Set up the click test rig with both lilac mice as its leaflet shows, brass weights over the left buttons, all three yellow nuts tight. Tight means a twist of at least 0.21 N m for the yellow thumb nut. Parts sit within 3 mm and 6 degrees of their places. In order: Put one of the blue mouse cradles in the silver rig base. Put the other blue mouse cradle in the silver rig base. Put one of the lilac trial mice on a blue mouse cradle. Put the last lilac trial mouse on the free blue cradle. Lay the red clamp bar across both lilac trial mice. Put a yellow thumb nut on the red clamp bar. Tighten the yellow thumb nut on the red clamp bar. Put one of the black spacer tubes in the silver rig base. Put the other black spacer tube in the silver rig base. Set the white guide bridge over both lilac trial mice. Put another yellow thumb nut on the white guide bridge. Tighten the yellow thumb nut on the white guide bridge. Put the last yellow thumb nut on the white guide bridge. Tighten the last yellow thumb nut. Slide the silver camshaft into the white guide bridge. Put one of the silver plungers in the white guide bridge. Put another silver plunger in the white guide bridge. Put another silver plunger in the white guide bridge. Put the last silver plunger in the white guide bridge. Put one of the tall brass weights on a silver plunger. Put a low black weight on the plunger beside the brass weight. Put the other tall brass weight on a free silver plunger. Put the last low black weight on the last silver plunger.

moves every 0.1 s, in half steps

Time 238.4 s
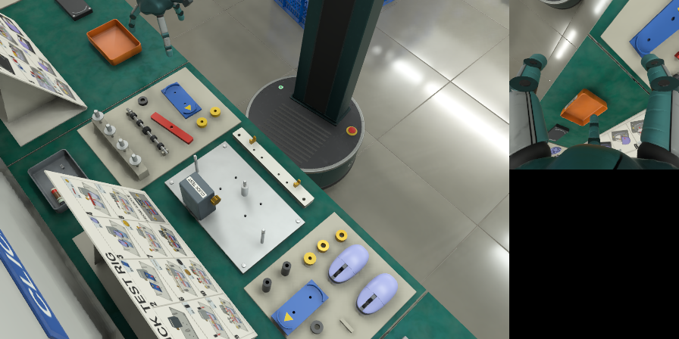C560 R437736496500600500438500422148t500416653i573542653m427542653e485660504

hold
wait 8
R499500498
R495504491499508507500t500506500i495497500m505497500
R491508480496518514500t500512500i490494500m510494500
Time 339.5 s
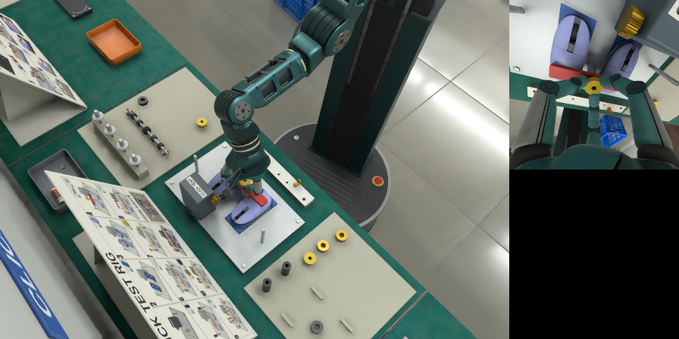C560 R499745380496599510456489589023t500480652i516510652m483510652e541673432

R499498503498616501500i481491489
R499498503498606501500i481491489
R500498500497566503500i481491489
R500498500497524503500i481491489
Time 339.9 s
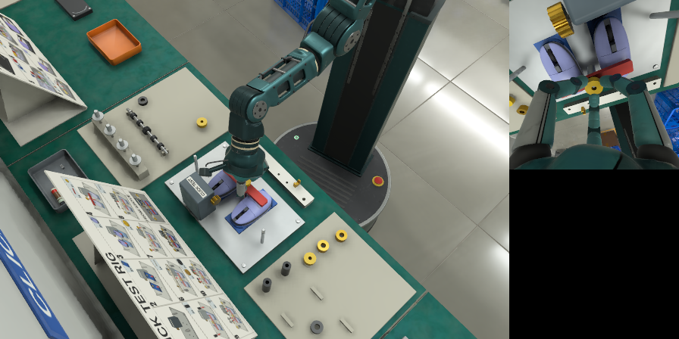C560 R499745380502599510516489598023t500480652i516510652m483510652e548677437

Ri481491489
Ri481491489
Rt500511495i485493492m515492492
Rt500504499i495498498m505497498
R500498500500498500500t500499500i501500500m499500500
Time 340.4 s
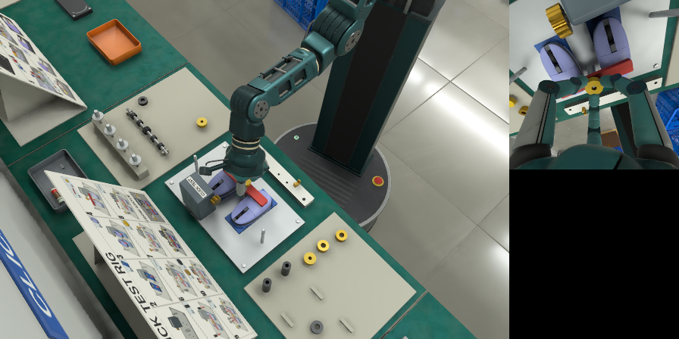C560 R499745380501599510516490598024t500480653i517510653m482511653e548677437

R500496500500490500500t500499500
R503496501500474500500t500498500i501501500m499501500
R503496501500440500500t500498499i501501499m498501499
R501496502500408500500t500497499i503502499m497502499
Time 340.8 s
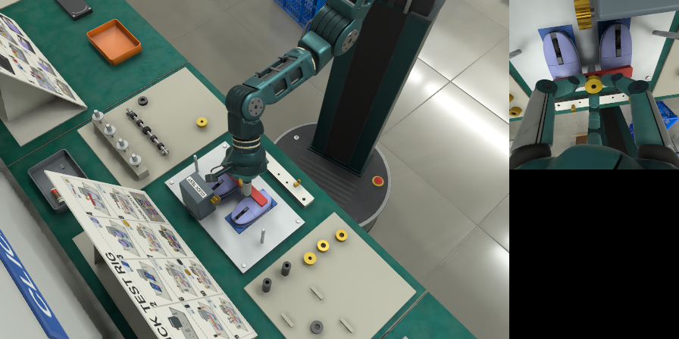C560 R499745381498599510483490598029t500476652i519511652m480512652e546676436

R500498500500394500500
R500500500500392500500m498501500
R500500500500390500500
R500498500501390497500i501501501
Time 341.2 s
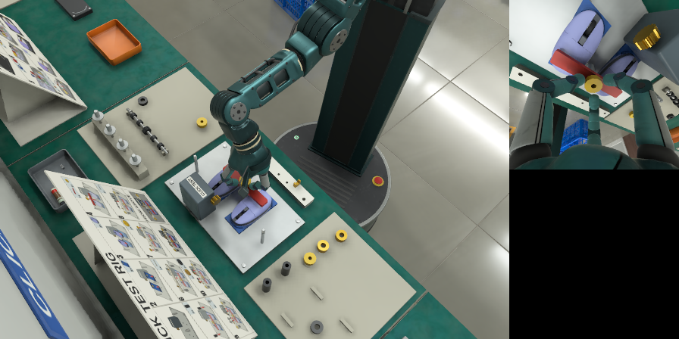C560 R499745381490599505417489554034t500475652i522512652m478513652e539671431

R500498500502392499500t500500501
R500498500500392500500
R500500500500392500500
R500500500502392499500
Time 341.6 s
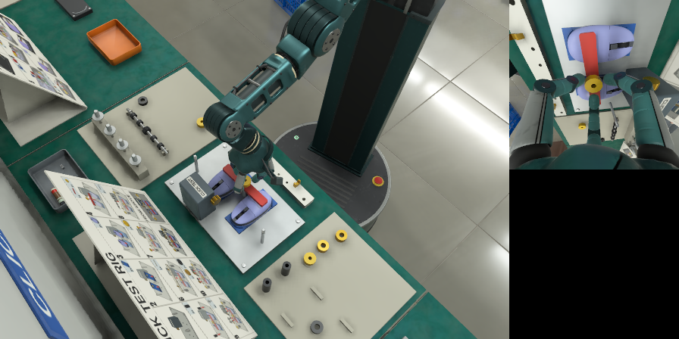C560 R499745381489599497403489476035t500475653i523513653m478513652e533663422

R500500500502392499500
R500498500500390500500
R500498500500392500500
R500500500500392500500
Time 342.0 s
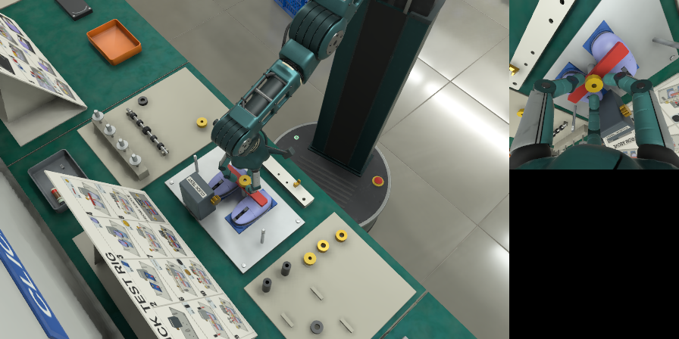C560 R499744381495599490452489413035t500475653i523513653m478513652e533659417

R500500500501392502500
R500500500501390502500
R500500500501390502500
R500500500501392502500
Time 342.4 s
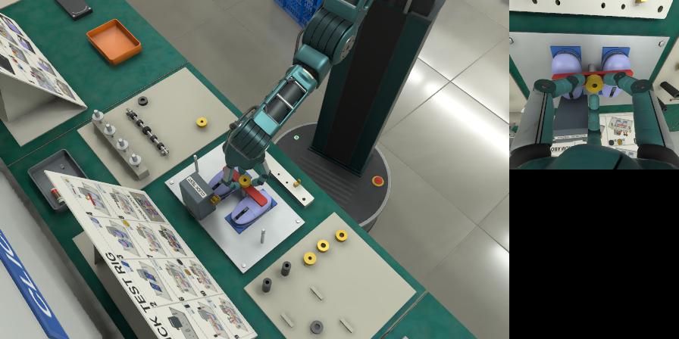C560 R499744381504599490532489406035t500475653i523513653m478513652e540665419

R502500499500392500500
R499500498500392500500
R500500500501392502500
R500502500501392502500
